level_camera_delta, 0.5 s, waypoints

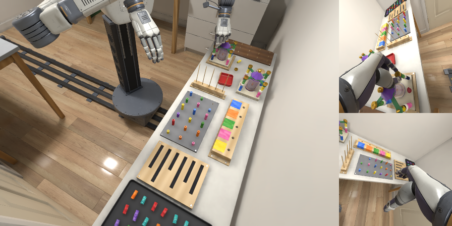R -54 428 601, 0 100 0, 61 0 -79, 96, tips 15 -12 123, 21 106 124, 4 106 125, -13 107 122, -28 104 102. L 282 599 902, 0 100 0, 6 0 100, 6, tips 15 -32 124, 15 -62 125, 6 -45 63, -10 -42 56, -22 -41 51. Base. Camera 1517, 3 81 58, 100 -4 0

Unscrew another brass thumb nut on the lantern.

R500500500 L499500499500411500494t502483495i502516494m500500500r500499500l500499500 B500500500
